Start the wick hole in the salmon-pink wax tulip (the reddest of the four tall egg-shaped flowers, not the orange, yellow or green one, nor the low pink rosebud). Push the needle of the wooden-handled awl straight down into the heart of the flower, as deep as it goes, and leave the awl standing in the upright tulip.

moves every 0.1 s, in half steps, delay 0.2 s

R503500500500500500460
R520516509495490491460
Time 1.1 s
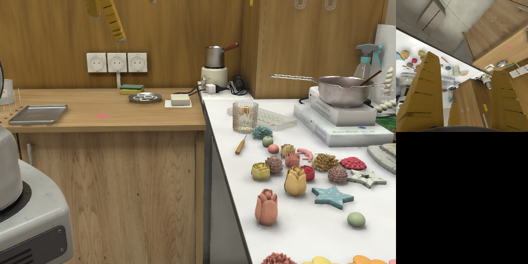C519 R467513431525581552412496547101e426440343

R545540524486472477460
R569564537478456466460
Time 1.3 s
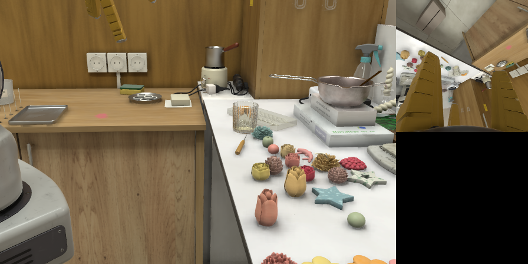C519 R468514432525582552411499545100e426440345

R584576541473446460460
R591580543471440458460
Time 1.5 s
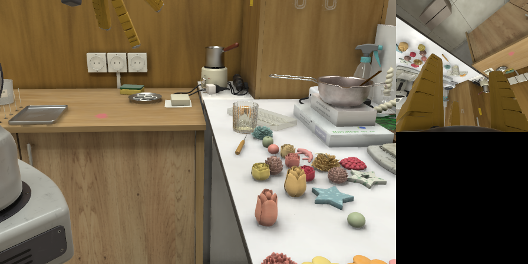C519 R475521436527582550405513530086e431440354

R595580544470436457460
R594580543470434457460
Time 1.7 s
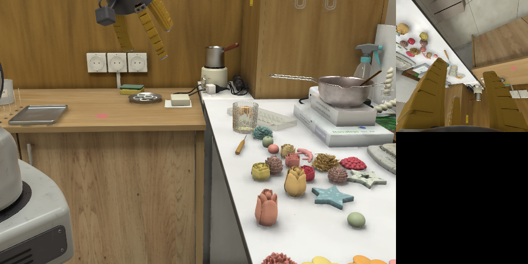C519 R484529441529584547405529507070e438441365

R594580543470434460467
R594580543468432461500
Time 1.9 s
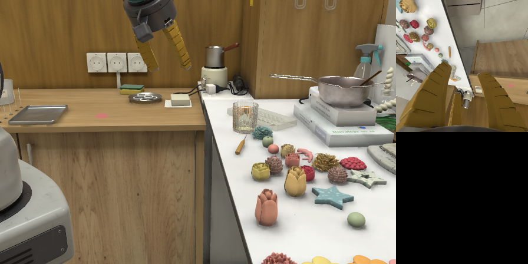C519 R493538445530584544412542480053e446445375

R595582542468430461500
R594582543470430463500
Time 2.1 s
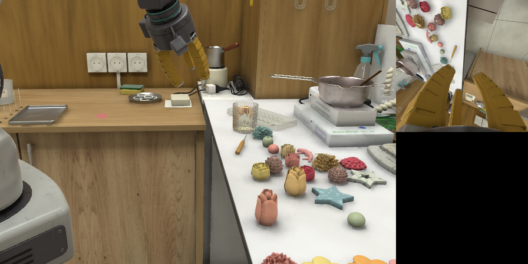C519 R503546450531585542426549454035e454450385

R592580542468430464500
R577566534474440470500
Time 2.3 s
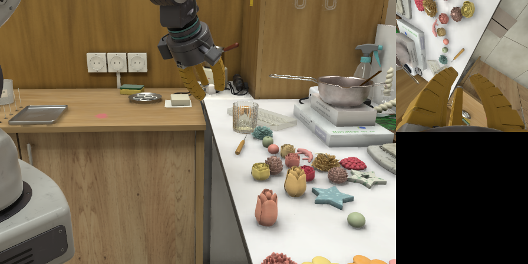C519 R512555455532586540448551432029e462458392

R552542522483460480500
R528520509492480489500
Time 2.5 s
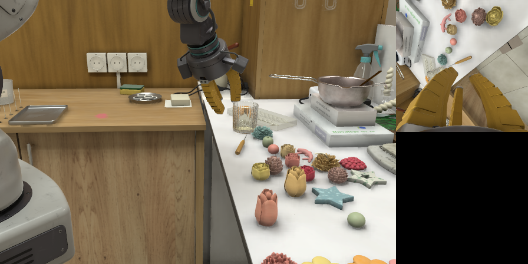C519 R521563459532587538471547417029e469465398

hold
hold
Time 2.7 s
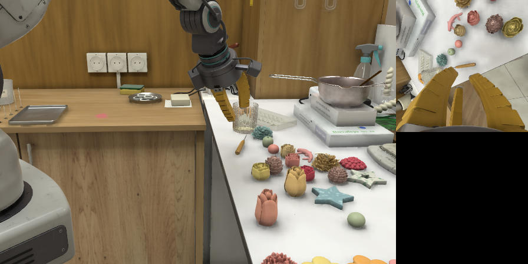C519 R524565460533587538480545413029e471468400

R501498499500500500500
hold
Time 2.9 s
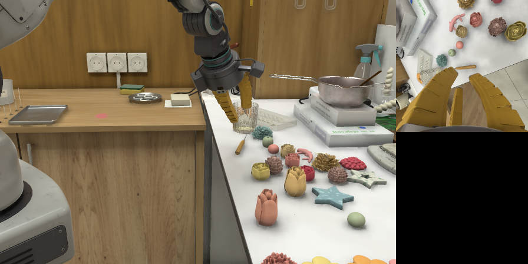C519 R524566460533587538481545413029e471469400

hold
R500504500499500501500
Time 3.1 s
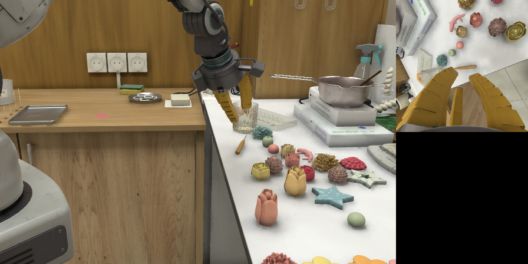C519 R524566460533587538481545413029e471469400

R501524501490500510500
R504544502478500518500
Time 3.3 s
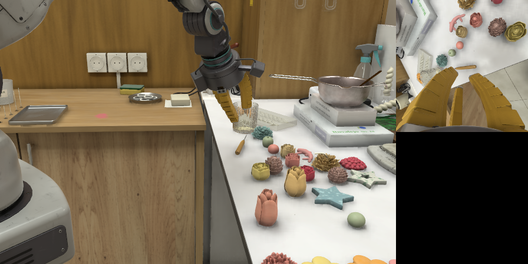C519 R524566460532587537481545413029e472469400

R506558503473500523500
R507562502471500525500
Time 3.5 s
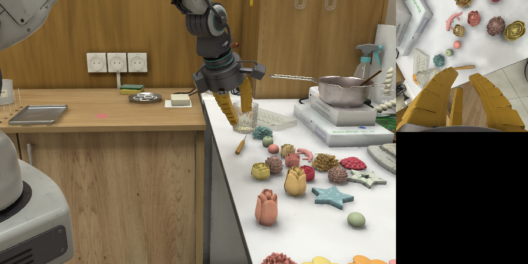C519 R524570461527591531478537410029e474473403

R506564503470502526500
R504564502471502525500
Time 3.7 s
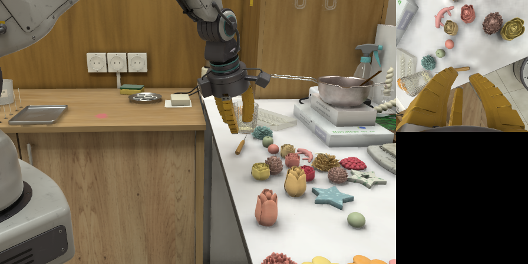C519 R525577461518596521475525406029e478481407

R503562500474500522500
R501554499480500517500
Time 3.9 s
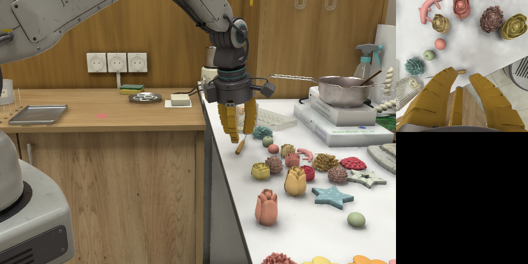C519 R525584462509599510473512405029e481493411

R501540499490500510500
R501526499497500503500
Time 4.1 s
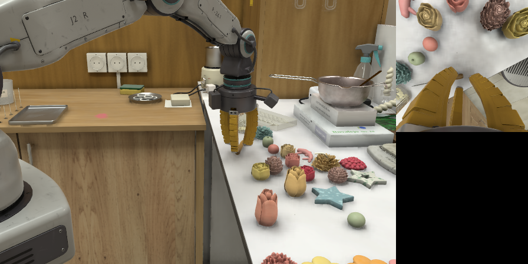C519 R526590461502600502472502404029e484504414

R501512499
hold
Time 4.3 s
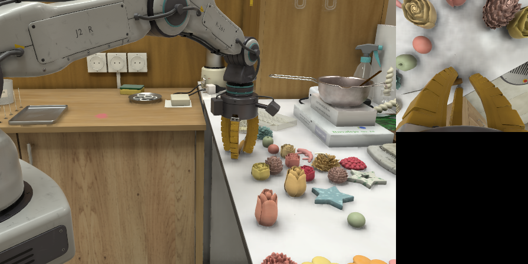C519 R526592461500600500472500404030e485508414

hold
R500506500
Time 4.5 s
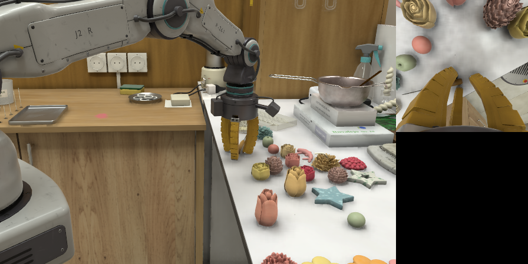C519 R526593461500600500472500404030e485508414

R500504500500500500490
R500504500500500500490
R501504499500500500490
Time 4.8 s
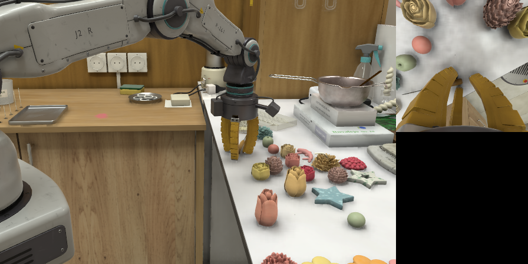C519 R526593461500600500472500404030e485509414

hold
hold
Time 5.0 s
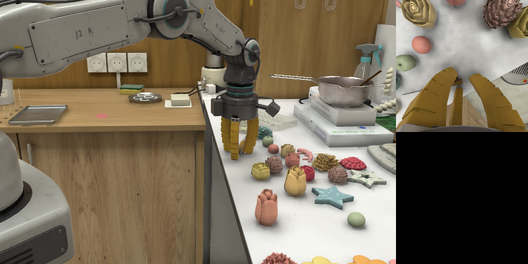C519 R526593461500600500472500404030e485509414

R500504500500500500487
hold
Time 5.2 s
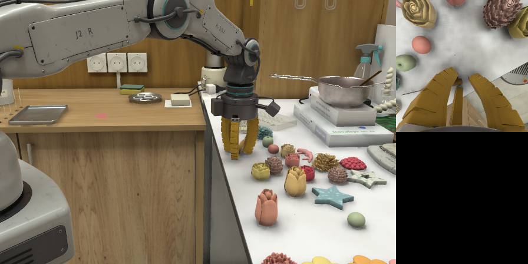C519 R526593461500600500472500404022e485509414

hold
hold
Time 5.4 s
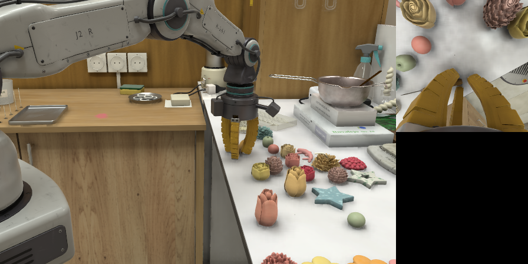C519 R526593461500600500472500404015e485509414

hold
hold
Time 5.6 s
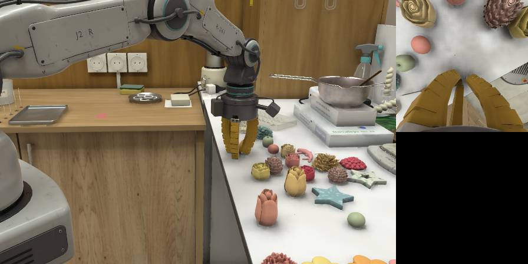C519 R526593461500600500472500404014e485509414

R501500499
hold
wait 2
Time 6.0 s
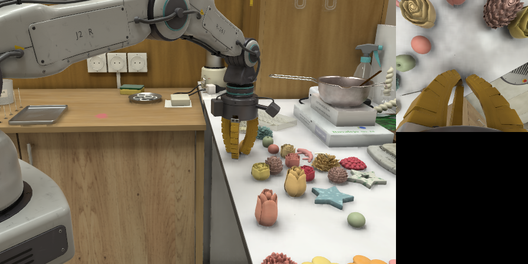C519 R526593461500600500472500404014e485509414

hold
R499486499504500496500
R497470497510502490500
R497450497519508485500
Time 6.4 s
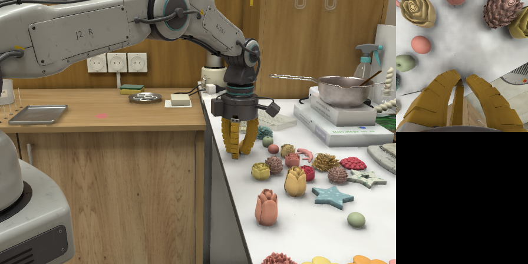C519 R526593461500600500472500404014e484507414

R497440494524514482500
R497434494530534482500
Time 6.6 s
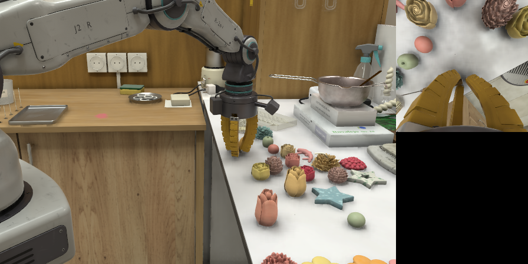C519 R525589461504600505471506404014e482497412

R499434496537562487500
R499440499544578494500
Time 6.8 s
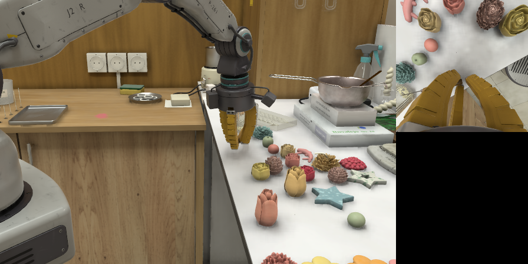C519 R525582461512598514465517408014e479486408

R499448499548584501500
R500454500551582507500
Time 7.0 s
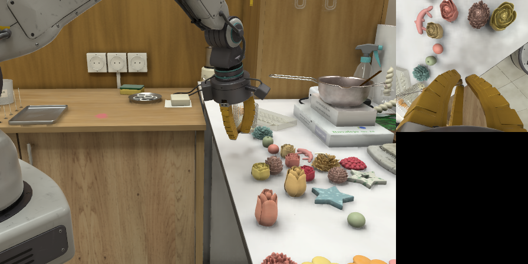C519 R525576461521595524444532423014e476477404

R501458501555580511500
R503464503558578517500
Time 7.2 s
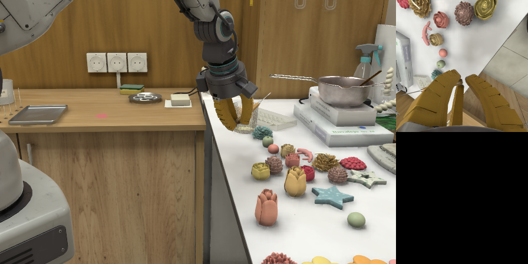C519 R525570461529590533424543451014e473471401

R503466503560576520500
R503470503563572523500
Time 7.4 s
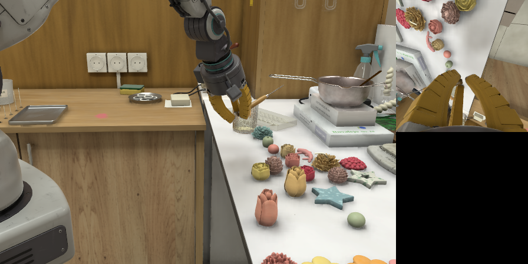C519 R525566461536583541413546484014e471468399

R503472503566568525500
R503476503569564528500
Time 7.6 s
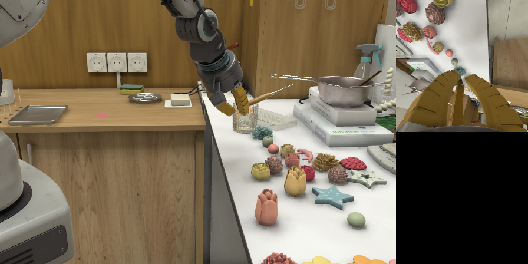C519 R525563461543576549410539518014e470466398

R501478501571558531500
R501482501574554534500
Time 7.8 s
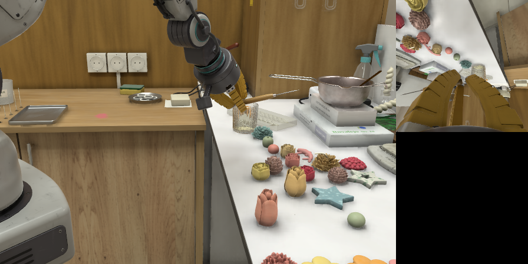C519 R525560461549568555415522547014e470465397

R501486501576550538500
R501488501577546540500
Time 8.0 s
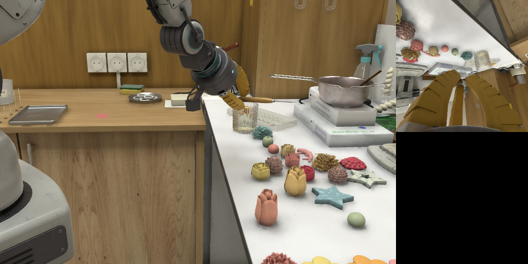C519 R526558461554558561426498567014e470466398

R501490501578540541500
R500494500580536543500
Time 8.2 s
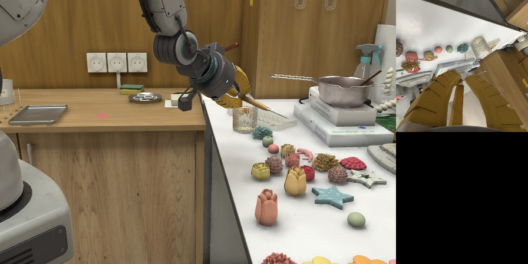C519 R526556462558548566441468574014e471468399

R501498499583530543500
R501502499584526544500
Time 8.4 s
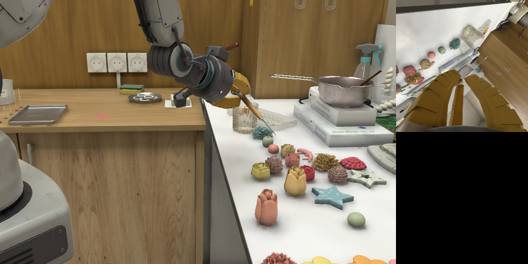C519 R526555462561537570459440568014e473472402

R501508499584520547500
R499508499574512540500
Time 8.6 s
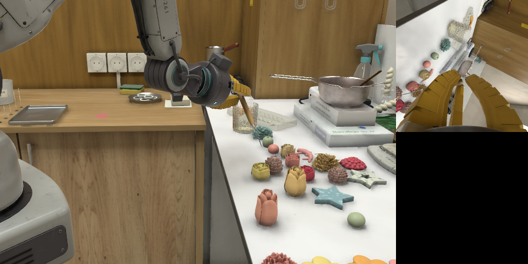C519 R526555462564526573477416550014e476477405

R499508499556506524500
R500510497535502511500
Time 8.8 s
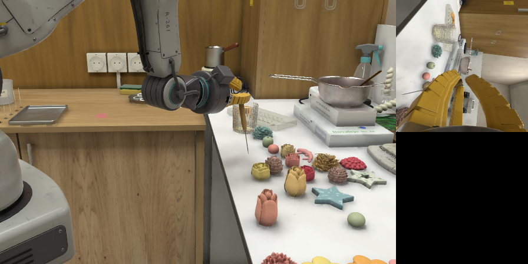C519 R526556461565514574495403524014e479483407

R501514499
R501512499
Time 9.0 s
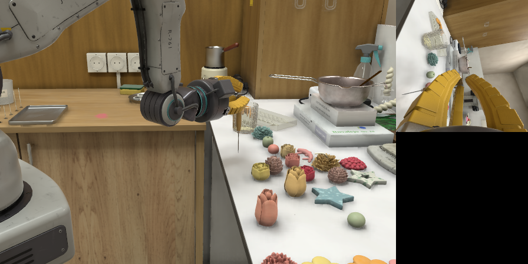C519 R525557461566506575502400506014e480489409

R500508500
R501506499
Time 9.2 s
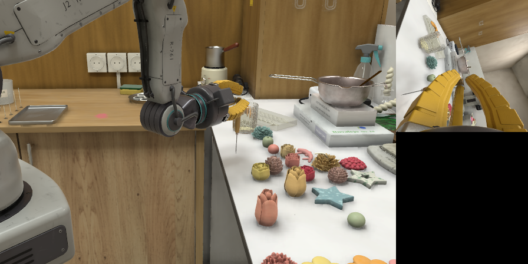C519 R526559461566503575503400502014e481491410

hold
R501504499
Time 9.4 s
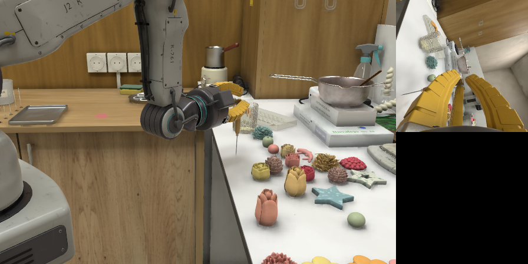C519 R525559461566503575502400502015e481491410

hold
hold
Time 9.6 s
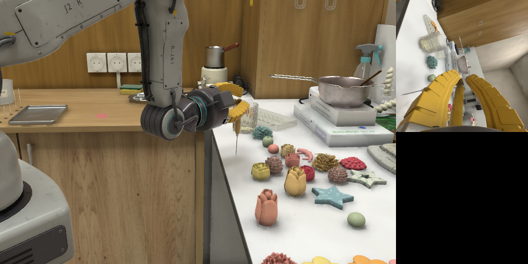C519 R526559461566503575502400502014e481491410

R490504487497500503500
R479504476496500504500
R475506471491500508500
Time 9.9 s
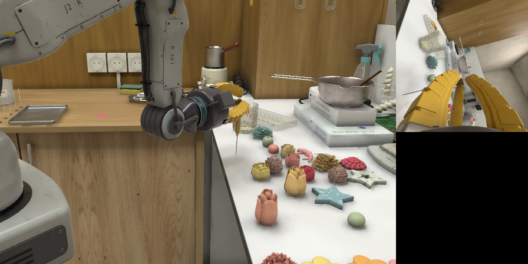C519 R525559461566503575502400502014e481491410

R479506476486500511500
R489506486481500515500
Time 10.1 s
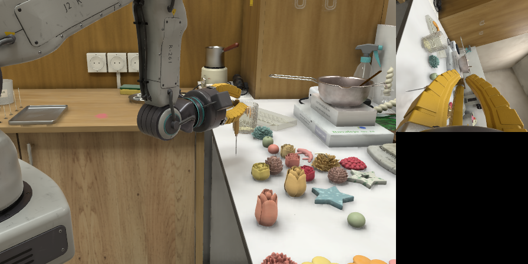C519 R523560458566506575504400504014e480489410

R499502496477500519500
R503502500473500523500
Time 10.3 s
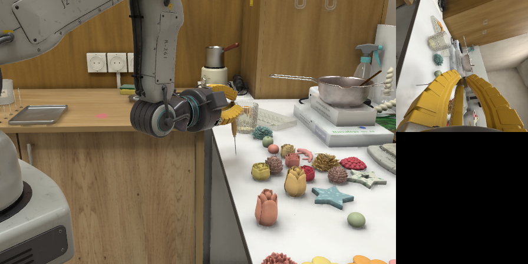C519 R521560456565513575509401510014e479485408

R503500500471500525500
R501502501470500526500
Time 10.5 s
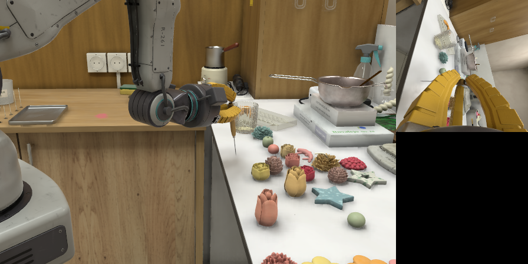C519 R521561456564525573516403519014e476478405

R501502501470500526500
R504504504468500528500
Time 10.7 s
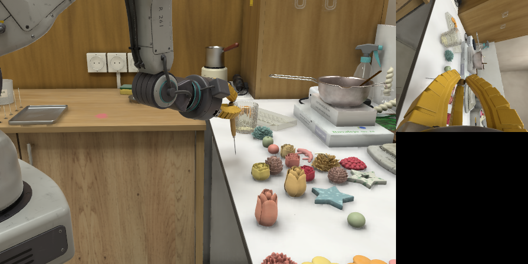C519 R521561456561538570525408529014e473471401

R508504509468500528500
R512506513468500528500
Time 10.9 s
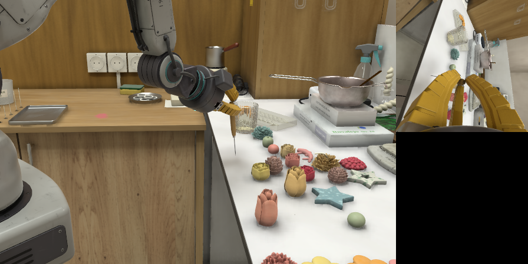C519 R521561457557551565533414538014e470467398

R512508513470500526500
R512510513470500526500
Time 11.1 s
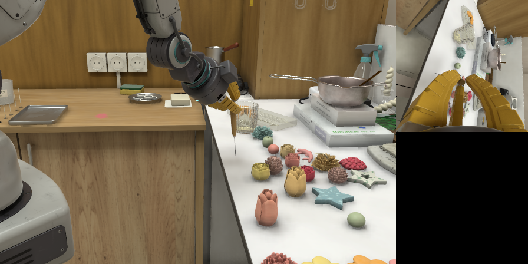C519 R522561458551563558542423548014e469465397

R511510512470500526500
R511512512468500528500
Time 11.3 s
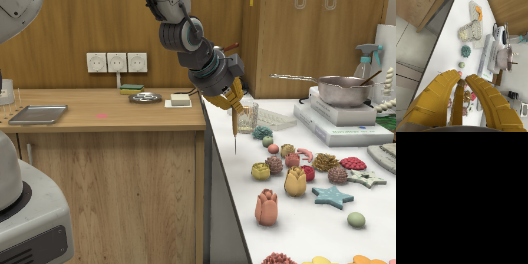C519 R524561460544574551548433556015e469465397

R510514510470500526500
R510516507470500526507
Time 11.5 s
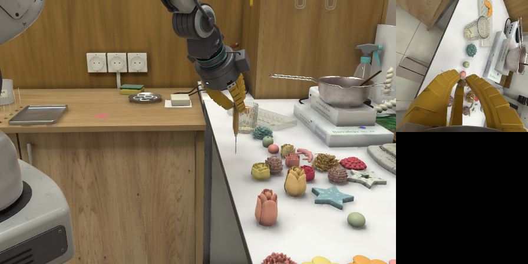C519 R525562461537583542554444563014e471467399

R507516504470500526500
R504516502470500526500
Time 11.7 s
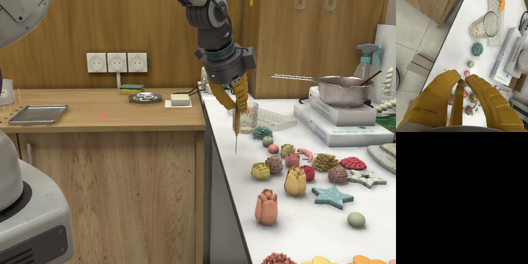C519 R526563462528590532559457568014e473472402

R500512500471500525500
R494508494473500523500
